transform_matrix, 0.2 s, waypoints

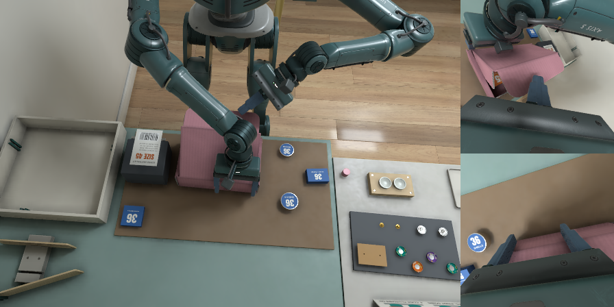R 590 50 63, 29 -2 -96, -4 -100 0, 90. L 416 58 202, 39 -73 -56, -65 -65 40, 0. Base. Camera 888 41 926, -43 -1 -90, -6 100 2
right matrix: 0.956 -0.035 0.290 0.590 -0.033 -0.999 -0.015 0.050 0.291 0.005 -0.957 0.063; gripper: 0.090
left matrix: 0.657 -0.647 0.386 0.416 -0.208 -0.648 -0.733 0.058 0.724 0.402 -0.560 0.202; gripper: 0.000
base: 0.000 0.000 0.000

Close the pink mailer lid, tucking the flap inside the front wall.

right matrix: 0.959 -0.035 0.280 0.590 -0.031 -0.999 -0.019 0.050 0.280 0.010 -0.960 0.063
left matrix: 0.662 -0.640 0.391 0.417 -0.208 -0.658 -0.724 0.056 0.721 0.398 -0.568 0.201
